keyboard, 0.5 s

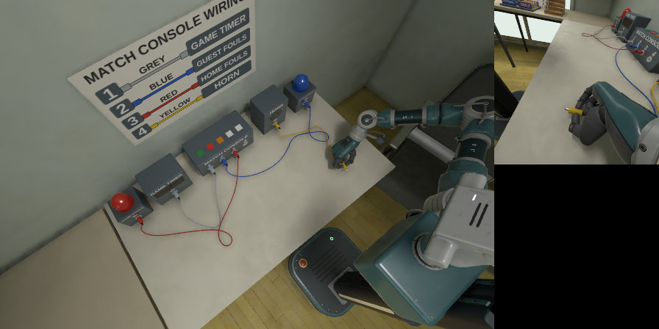R 365 1022 399, 16 90 -41, -94 1 -34, 1, tips 18 34 106, 19 56 107, 7 44 64, -10 41 57, -21 41 52. Base. Camera 1042, -4 92 38, 100 4 0

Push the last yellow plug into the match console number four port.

> a56 r43 w1 k3 q31 l2 x1 thumb 0 -4 2 index 0 4 3 ring 0 2 0
